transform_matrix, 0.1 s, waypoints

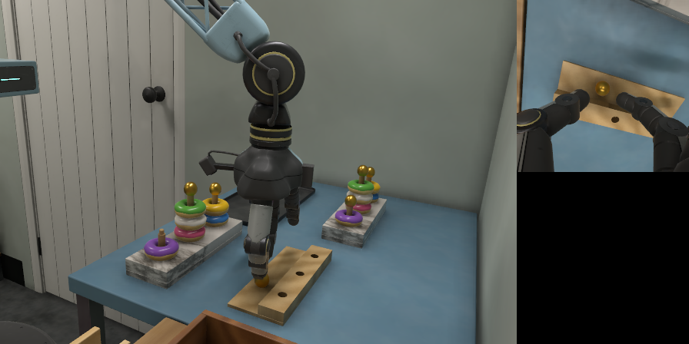R 857 -69 60, 0 1 -100, -9 100 1, 34, tips 0 -30 176, 30 125 157, 0 28 178, -30 124 157. Camera 1001 -638 367, -26 92 -28, 96 28 5
matrix: -0.996 -0.085 -0.004 0.857 -0.085 0.996 0.014 -0.069 0.002 0.014 -1.000 0.060; gripper: 0.034; thumb: 0.000 -0.030 0.176; index: 0.030 0.125 0.157; middle: 0.000 0.028 0.178; ring: -0.030 0.124 0.157

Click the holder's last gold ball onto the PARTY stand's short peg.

matrix: -0.996 -0.092 -0.008 0.857 -0.092 0.996 0.011 -0.069 0.007 0.012 -1.000 0.045
